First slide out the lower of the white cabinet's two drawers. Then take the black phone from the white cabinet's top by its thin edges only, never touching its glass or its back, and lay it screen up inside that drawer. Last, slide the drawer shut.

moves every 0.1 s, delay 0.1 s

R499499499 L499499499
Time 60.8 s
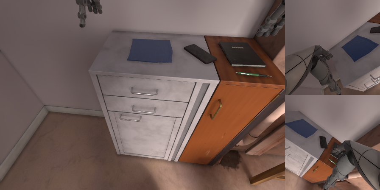C547 R587544336500600500511500599104t509490633i525612635m507613635r489613631e651532270 L461543379500600500489500401104t509510633i525388635m506387635r489387631e387534318

hold
Lr499511501
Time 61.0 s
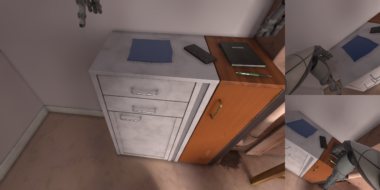C547 R587544337500600500511500599104t509490633i525612635m507613635r489613631e650532270 L461543379500600500489500401104t509510633i525388635m506387635r489387631e387534318

Lr499545493
Li501500500r500564468
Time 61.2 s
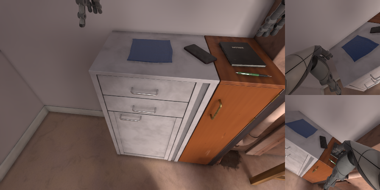C547 R587544337500600500511500599104t509490633i525612635m507613635r489613631e650532270 L461543379500600500489500401104t509510633i525388635m506387635r488402632e387534318

Lr501555443
Lr502526449
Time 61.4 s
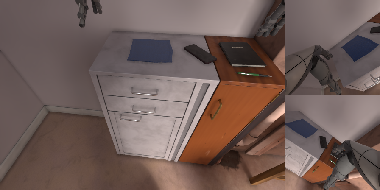C547 R587544337500600500511500599104t509490633i525612635m507613635r489613631e650532270 L461543379500600500489500401104t509510633i526388635m506387635r488452601e387534318

hold
Lr500500492
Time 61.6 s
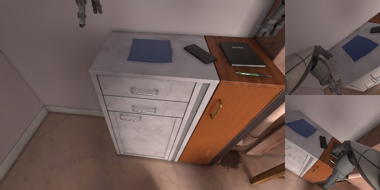C547 R587544337500600500511500599104t509490633i525612635m507613635r489613631e650532270 L461543379500600500489500401104t509510633i526388635m506387635r489457576e387534318

Lt500498501i500501500r500500497
L506503493502499500500t501494501i500504501m500504500
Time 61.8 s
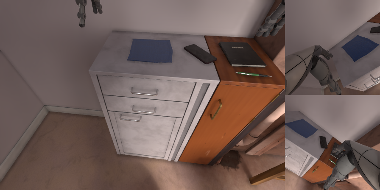C547 R587544337500600500511500599104t509490633i525612635m507613635r489613631e650532270 L461543379500600500489500401104t509510633i526388635m506387635r489457573e387534318

L516510486504496500500t501491501i500508501m500507500
L527519480507494500500t502490500i500510500m500510500
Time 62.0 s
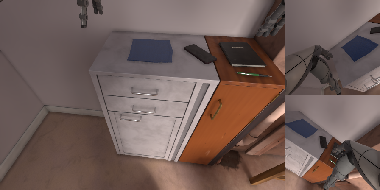C547 R587544337500600500511500599104t509490633i525612635m507613635r489613631e651532270 L463544377500600502490502400101t509507634i526390635m506389635r489457571e387534318

L535527478508493500500t501493500i500511500m500511500e516512514
L539533479509492501500i500509499m500511500e521504516
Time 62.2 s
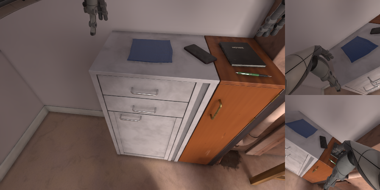C547 R587544337500600500511500599104t509490633i525612635m507613635r489613631e651532270 L471550372499600509497509400083t510498635i526400636m506398635r489457571e390537321

L541535482509492501500t500498499i500509500m500511500e528496518
L542535485509493501500t501494500i500510500m500511500e534497521
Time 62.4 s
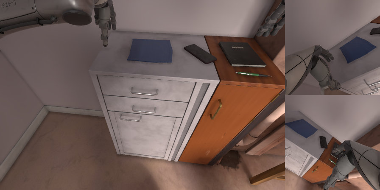C547 R587544337500600500511500599104t509490633i525612635m507613635r489613631e650532270 L479558369498599515503515401077t511498634i526405635m506405635r489457571e395536325

L542536487509495502500t501491500i500511500m500511500e540503523
L540538489511497502500t502490500i500511500m500511500
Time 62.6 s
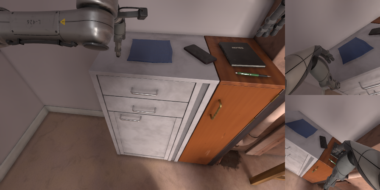C547 R587544337500600500511500599104t509490633i525612635m507613635r489613631e650532270 L488566367495597522506522403065t511493634i526412636m506411635r489457571e404536330

L538540490512499501500t502491500i500511500m500511500
L533542490514503499500t502490500i500511500m500511500
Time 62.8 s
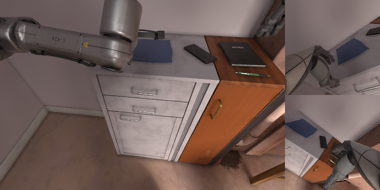C547 R587544337500600500511500599104t509490633i525612635m507613635r489613631e650532270 L494571366494596528507529404056t512489634i526417635m506417635r489457571e408538332

L526543487515508497500t502490500i500505500m500505500e520536507
L517542482515511496500t502490500i500505500m500505500e505534501
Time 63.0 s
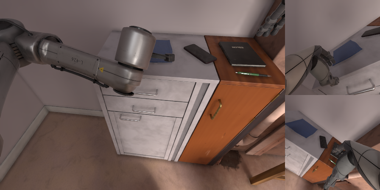C547 R587544336500600500511500599104t509490633i525612635m507613635r489613631e650532270 L503583364497591541503541409041t513481634i526425635m506424635r489457571e417549336

L508539478514513495500t502490500i500503500m500504500e496533496
L501540472513513495500t500497499i500505499m500504499e489536493
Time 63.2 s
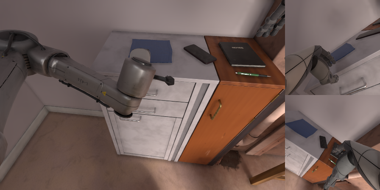C547 R587544336500600500511500599104t509490633i525612635m507613635r489613631e650532270 L505589361502588548498548412035t514477634i526425636m506425635r489457571e418552336

L496542468512512495500t501485496i499510498m500510497r500499497e488539490
L493546467511510496500t500499500i500501500m501500500r501500500e489542488
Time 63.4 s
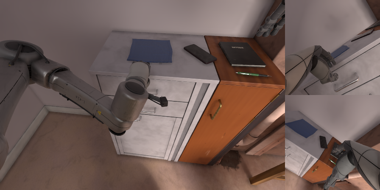C547 R587544337500600500511500599104t509490633i525612635m507613635r489613631e650532270 L506599354511581557491558419026t515472633i525430635m506429634r489456571e416564334

L490549470510507497500t500499500i500499500m500500501r500500501e489550483
L489552475509504498500t500492498i500502499m500502499r500500499e484564473
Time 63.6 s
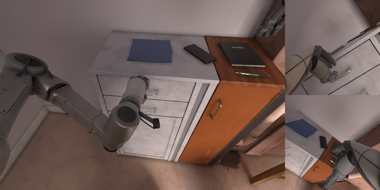C547 R587544337500600500511500599104t509490633i525612635m507613635r489613631e650532270 L504609347516576563488564424023t515470633i525430635m507430635r490457571e414574331

L488554480509502499500t500501501i500498501m500498501r500500501e480570463
L489555489510501500500e480562460
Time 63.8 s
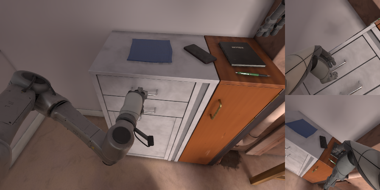C547 R587544337500600500511500599104t509490633i525612635m507613635r489613631e650532270 L503619343518572567488569429016t516464632i525432634m507432634r489456570e410589324

L490557498510501501500i500496501e486543468
L493555511509500500500e496525481
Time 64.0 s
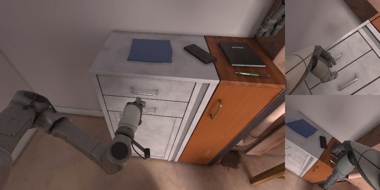C547 R587544337500600500511500599104t509490633i525612635m507613635r489613631e650532270 L501628342518568571487573433024t515469634i525429636m507428635r490457571e409595320

L497550524508500500500t500501500e504514492
L500541530506500500500e508508498
